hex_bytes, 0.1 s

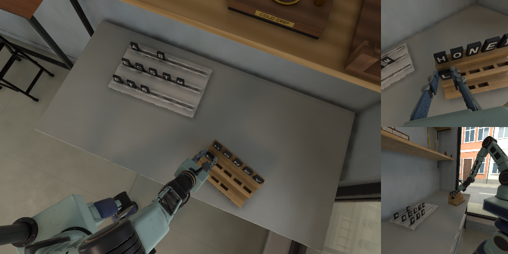R 79 999 180, 45 72 53, 76 0 -65, 35. Base. Camera 1147, 1 96 29, 100 -1 0

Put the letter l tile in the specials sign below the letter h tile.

7F080781D800800800D01800800800
